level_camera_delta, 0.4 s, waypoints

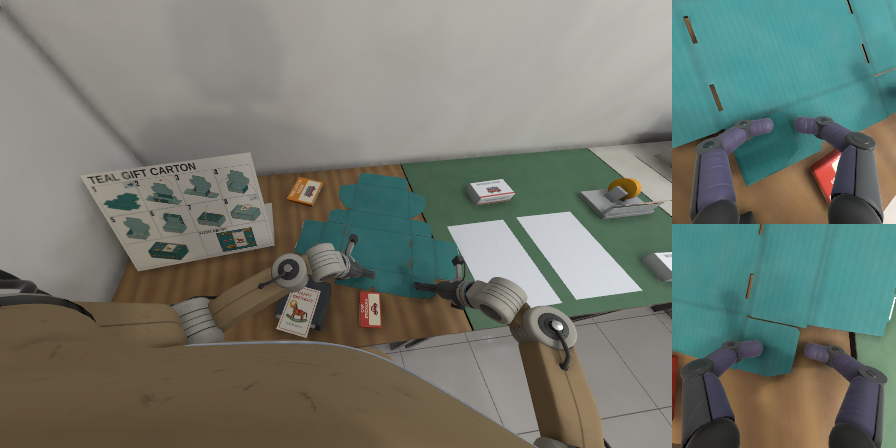R 280 653 232, -18 88 43, 98 20 -1, 44, tips 0 -31 130, 0 29 130. L 70 644 283, 41 86 31, 85 -23 -47, 22, tips 0 19 130, 0 -19 131. Base. Head 14 55. Camera 658, 0 82 57, 100 0 0

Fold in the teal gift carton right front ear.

R486500502500500501501t500500500i500501502 L500511497498500499512t500500500i500489508 B500500500
